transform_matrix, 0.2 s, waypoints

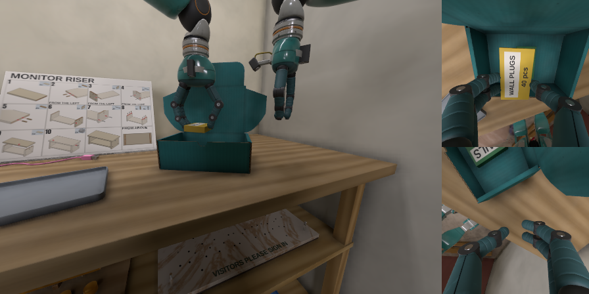R 540 -165 136, 0 -1 -100, 84 -55 1, 21, tips 0 -19 145, 12 19 147, -12 18 146. L 570 36 112, 2 1 -100, -21 -98 -1, 47, tips 0 33 146, 12 -31 146, -12 -31 146. Base. Head -3 13. Camera 188 -5 136, 97 -5 -23, -5 -100 0
right matrix: 0.545 0.838 0.000 0.540 0.838 -0.545 -0.014 -0.165 -0.012 0.008 -1.000 0.136; gripper: 0.021; thumb: 0.000 -0.019 0.145; index: 0.012 0.019 0.147; middle: -0.012 0.018 0.146
left matrix: 0.978 -0.209 0.019 0.570 -0.209 -0.978 0.007 0.036 0.017 -0.011 -1.000 0.112; gripper: 0.047; thumb: 0.000 0.033 0.146; index: 0.012 -0.031 0.146; middle: -0.012 -0.031 0.146
base: 0.000 0.000 0.000
head: -0.047 0.229

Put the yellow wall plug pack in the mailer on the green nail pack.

right matrix: 0.546 0.838 -0.001 0.540 0.838 -0.545 -0.014 -0.165 -0.012 0.007 -1.000 0.136; thumb: 0.000 -0.020 0.145; index: 0.012 0.018 0.147
left matrix: 0.984 -0.175 0.019 0.568 -0.175 -0.985 -0.001 0.016 0.019 -0.003 -1.000 0.083; gripper: 0.032; thumb: 0.000 0.023 0.144; index: 0.012 -0.025 0.145; middle: -0.012 -0.024 0.145
